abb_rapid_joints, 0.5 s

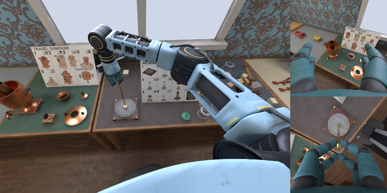R joints 84 5 -80 61 80 -95 -144, 547 -3 297, 0 0 -100, -95 -31 0, 2, tips 18 -9 130, 19 9 131, -19 5 130, -19 -6 130. L joints -10 52 51 127 56 -74 102, 470 501 508, 91 16 -38, 17 -98 0, 112, tips 19 66 131, 19 -66 131, -19 -66 131, -19 66 131. Torso joints 791. Base. Head -18 54. Camera 123 -20 721, 56 -18 -81, -31 -95 0
T_ROB_R: MoveAbsJ [83.8,5.4,-79.6,60.8,79.6,-95.3,-144.0], vmax, fine, tool0;
T_ROB_R: g_MoveTo 2.1;
T_ROB_R: Set_thumb [18.4,-9.1,130.4];
T_ROB_R: Set_index [18.6,9.1,130.7];
T_ROB_R: Set_middle [-18.6,4.9,130.1];
T_ROB_R: Set_ring [-18.6,-5.5,130.0];
T_ROB_L: MoveAbsJ [-9.6,51.6,51.1,127.2,55.8,-73.6,101.9], vmax, fine, tool0;
T_ROB_L: g_MoveTo 111.7;
T_ROB_L: Set_thumb [18.6,66.1,131.1];
T_ROB_L: Set_index [18.6,-66.0,131.1];
T_ROB_L: Set_middle [-18.6,-66.0,131.1];
T_ROB_L: Set_ring [-18.6,66.1,131.0];
Set_torso [790.8];
Set_base [0.0,0.0,0.0];
Set_head [-18.0,54.0];

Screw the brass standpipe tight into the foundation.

T_ROB_R: MoveAbsJ [82.6,2.4,-75.5,52.7,75.4,-96.4,-77.5], vmax, fine, tool0;
T_ROB_R: g_MoveTo 0.0;
T_ROB_R: Set_thumb [18.6,5.7,123.5];
T_ROB_R: Set_index [18.6,-14.2,117.9];
T_ROB_R: Set_middle [-18.6,-16.1,117.8];
T_ROB_R: Set_ring [-18.6,14.5,118.0];
T_ROB_L: MoveAbsJ [-9.6,51.5,51.1,127.3,55.8,-73.7,101.9], vmax, fine, tool0;
T_ROB_L: Set_index [18.6,-66.2,131.0];
T_ROB_L: Set_middle [-18.6,-66.2,131.0];
T_ROB_L: Set_ring [-18.6,66.2,131.0];
Set_head [-18.1,53.9];
